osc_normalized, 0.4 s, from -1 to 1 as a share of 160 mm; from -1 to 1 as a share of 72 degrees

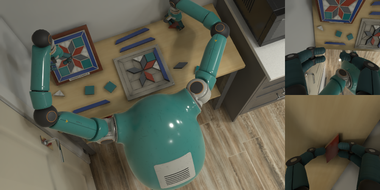R 610 -326 10, 0 0 -100, 92 39 0, 28, tips 0 -25 129, 12 20 130, -12 21 130. L 395 330 368, 0 0 -100, 0 -100 0, 32, tips 0 25 129, 12 -24 131, -12 -24 131. Base. Camera -371 125 1649, 36 -7 -93, -34 -94 -6

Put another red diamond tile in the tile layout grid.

[-0.044, 0.083, 0.179, 0.000, 0.000, -0.041, 0.79, 0.000, 0.000, 0.000, 0.000, 0.000, 0.000, 0.000, 0.000, 0.000, 0.000, 0.000, 0.000, 0.000, 0.000, 0.000, 0.49, 0.000, 0.000, 0.000, 0.000, 0.000, 0.000, 0.000, 0.000, 0.000, 0.000, 0.000, 0.000]
